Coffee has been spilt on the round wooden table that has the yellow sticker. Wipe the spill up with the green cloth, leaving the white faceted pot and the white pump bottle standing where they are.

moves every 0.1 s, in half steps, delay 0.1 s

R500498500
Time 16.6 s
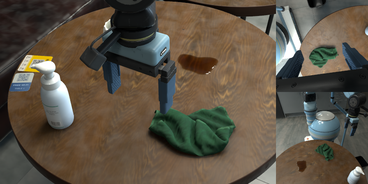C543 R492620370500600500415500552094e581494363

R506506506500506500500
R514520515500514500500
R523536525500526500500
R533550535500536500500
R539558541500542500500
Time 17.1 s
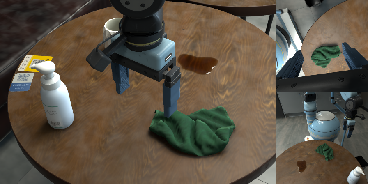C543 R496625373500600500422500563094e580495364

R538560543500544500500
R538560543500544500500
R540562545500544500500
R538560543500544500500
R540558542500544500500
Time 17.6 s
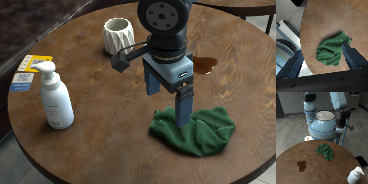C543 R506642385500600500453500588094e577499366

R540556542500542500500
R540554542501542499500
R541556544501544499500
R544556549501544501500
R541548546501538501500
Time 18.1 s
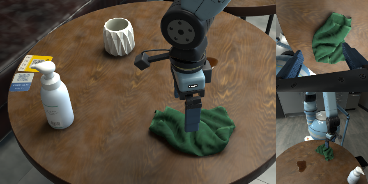C543 R516657396500600500491500600094e572505370

R533536535500528500500
R518520519500518500500
R508508509
R501500501
hold
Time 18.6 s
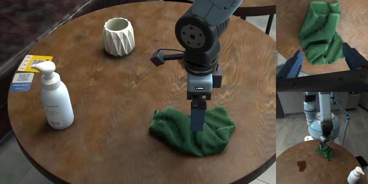C543 R522664403500600500510500600094e570509375

hold
hold
hold
R499496499
R499494499
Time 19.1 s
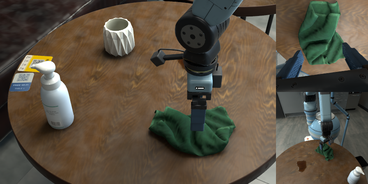C543 R522664403500600500509500600094e570509375

hold
hold
R500502500
R500514500
R500530500
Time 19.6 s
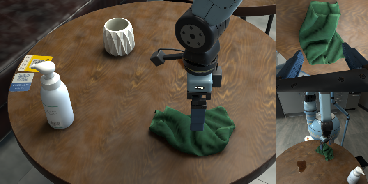C543 R522664403500600500509500600094e570509375

R500546500
R500554500
R500548500
R500538500
R500528500
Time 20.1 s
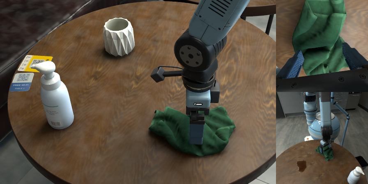C543 R522676403500600500509500600094e564517378

R500524500
R501514499
hold
hold
R500498500500500500490
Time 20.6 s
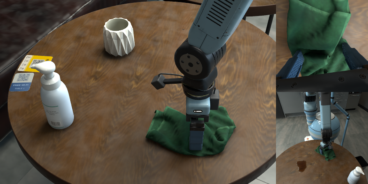C543 R522681403500600500509500600094e562521379

R500498500500500500490
R500498500500500500490
R499500499501500499490
R500498500501500499490
R500498500500500500490
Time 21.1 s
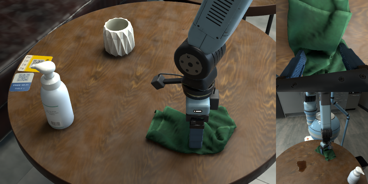C543 R522681402500600500509500600078e562521379

R501498501500500500490
R500500500500500500490
R500498500501500501490
R500498500501500501490
R499498499500500500490
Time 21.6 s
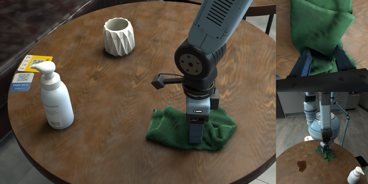C543 R522681403500600500509500600052e562521379

R500500500500500500490
R501500501500500500490
R500498500501500499490
R500498500501500499490
R499498499500500500490
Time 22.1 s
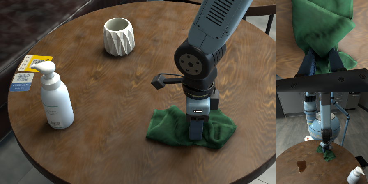C543 R522681402500600500509500600025e562521378

R501500501500500500490
R500500500500500500490
R500498500500500500492
R500498500500500500493
R500500500500500500495
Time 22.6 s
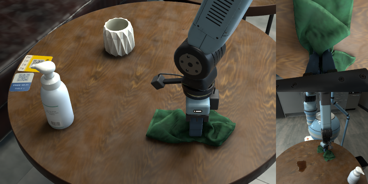C543 R522681403500600500509500600010e562521379

R500500500500500500495
R500498500500500500495
hold
hold
hold
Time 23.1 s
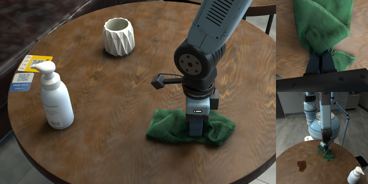C543 R522681403500600500510500600010e562521379

R500480508
R501460521
R503440541
R506432558
R507442577
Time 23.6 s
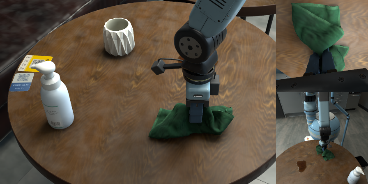C543 R523672409500600500509500600010e565516380

R508462589
R510482598
R509496599
R509518596e510534565
R508538586e504546565
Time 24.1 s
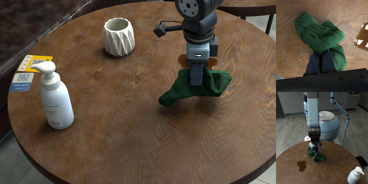C543 R525666433500600500510500600010e572515391

R507548568
R504550548
R502544531
R501534518
R500518508
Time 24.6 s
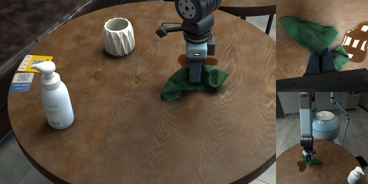C543 R526679447500600500510500600010e571528405

hold
hold
hold
hold
R508500520
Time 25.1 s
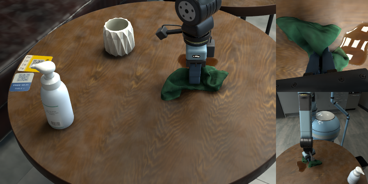C543 R526680448500600500510500600010e571529405

R514500541
R520500559
R520500564
R521500568
R522500570
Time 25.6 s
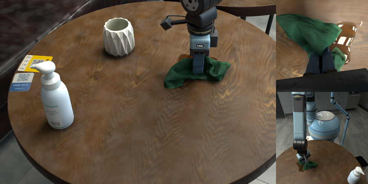C543 R530680460500600500510500600010e574531411

R521500568
R521500568
R519500570e523522539
R512500565e520524536
R485498545
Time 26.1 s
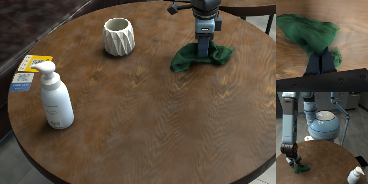C543 R536680480500600500510500600010e581537423

R457500516
R454500478
R467500448
R472498430
R475498427
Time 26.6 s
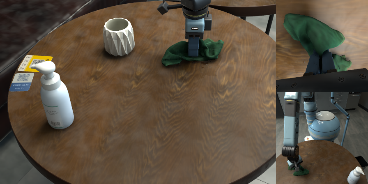C543 R528680476500600500510500600010e577539420

R476498429
R481500430
R483500430
R493498432
R520498448
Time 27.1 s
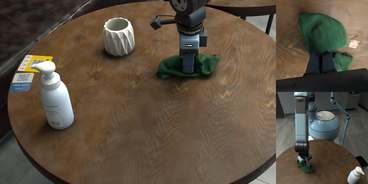C543 R523680457500600500510500600010e571534410

R546498470
R552498506
R544500535e530496535
R534500559
R527498566
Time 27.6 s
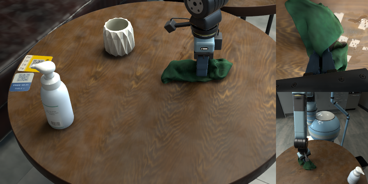C543 R533680457500600500510500600010e575529410

R521498568
R521498568
R521498568
R519498567
R508498567
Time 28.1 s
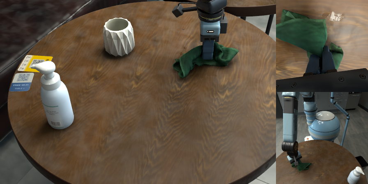C543 R539680475500600500510500600010e581533420

R494498564
R469498549
R447500528
R439498497
R444498470
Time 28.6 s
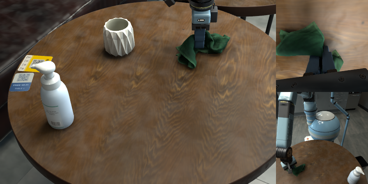C543 R531680486501600499509501600010e579543424

R459496448e478492474
R471498437
R479498432
R478500430
R479498432
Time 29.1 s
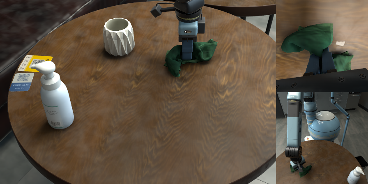C543 R523680472500600500510500600010e575540418

R479498432
R479498432
R479500432
R479498437
R483498447
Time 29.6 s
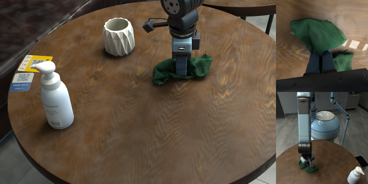C543 R517680453500600500510500600010e568534406

R489498469
hold
hold
hold
R502482490
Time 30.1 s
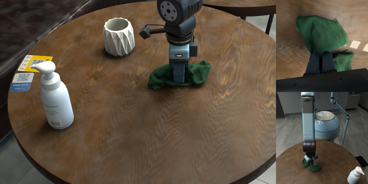C543 R516680449500600500510500600010e567534404

R503462477
R504444455
R509440437e515436458
R511450418e514440451
R514468410
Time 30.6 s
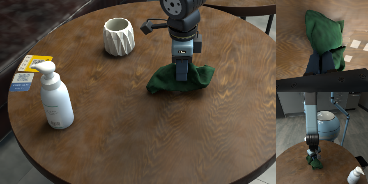C543 R517669439500600500510500600010e569524397

R512484403
R514494401
R512510403
R512522408
R510534424
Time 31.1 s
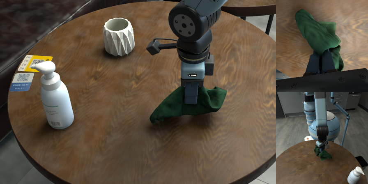C543 R521668414500600500510500600010e569514383

R507540444
R505540465
R502532479
R502518490
hold
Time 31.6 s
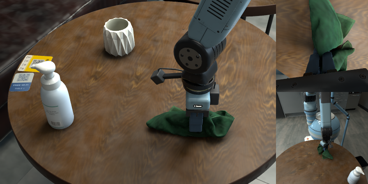C543 R522678403500600500510500600010e563519378

hold
hold
hold
R500498500500500500540
R500498500500500500540
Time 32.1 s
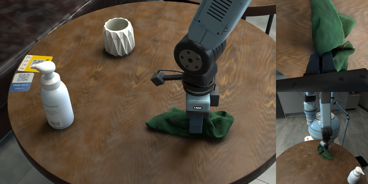C543 R522678403500600500510500600010e563519378

R500498500500500500540
R500498500500500500540
R500498500500500500536
hold
hold
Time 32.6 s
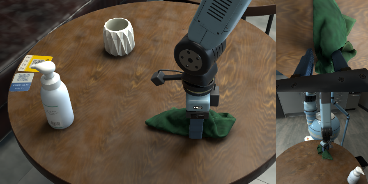C543 R522678403500600500510500600047e563519378

hold
hold
hold
R500494500500500500533
R501474499
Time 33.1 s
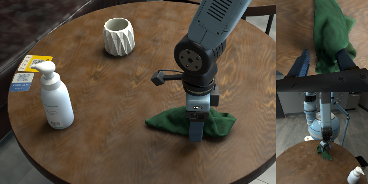C543 R522678403500600500510500600061e563519378

R504450499
R507422496
R511402495
R514392492
R519396491
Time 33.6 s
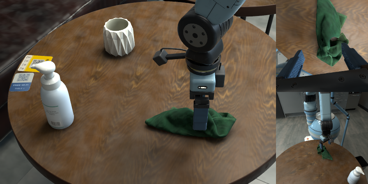C543 R524661402500600500510500600094e570508374

R519414491
R514436492
R507464496
hold
hold
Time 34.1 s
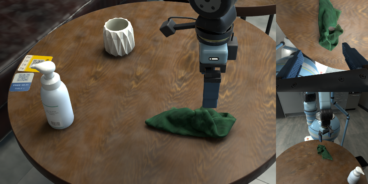C543 R527644400500600500510500600094e582494367

hold
hold
hold
hold
hold
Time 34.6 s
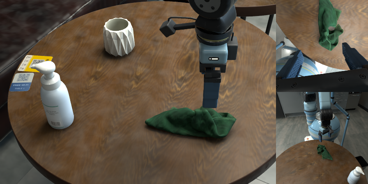C543 R527644400500600500510500600094e582494367

hold
hold
hold
hold
hold
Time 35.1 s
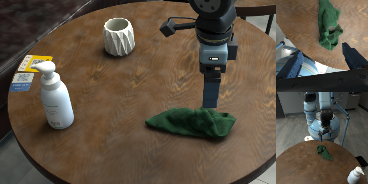C543 R527644400500600500510500600094e582494367

hold
hold
hold
hold
hold
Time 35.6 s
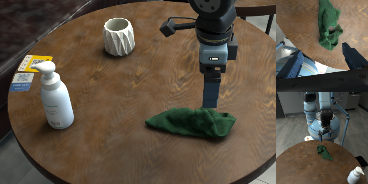C543 R527644400500600500510500600094e582494367

done
